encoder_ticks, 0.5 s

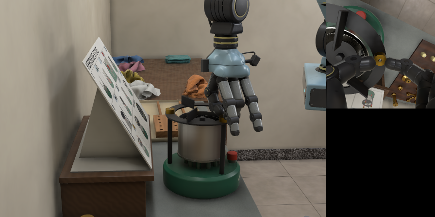R joints -47 25 12 112 -5 44 -67, 382 504 1022, -2 2 -100, -62 78 3, 15, tips 0 -21 159, 30 106 171, 0 17 161, -30 101 174. Torso joints 522. Base. Camera 241 1598 1369, 25 -92 -29, -96 -27 0
1517,2328,2188,3319,1989,2547,1286,15,0,-21,159,30,106,171,0,17,161,-30,101,174,522,0,0,2048

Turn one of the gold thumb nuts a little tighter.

1451,2321,2109,3323,2031,2537,1540,0,0,-5,147,30,95,176,0,-11,142,-30,95,176,522,0,0,2048
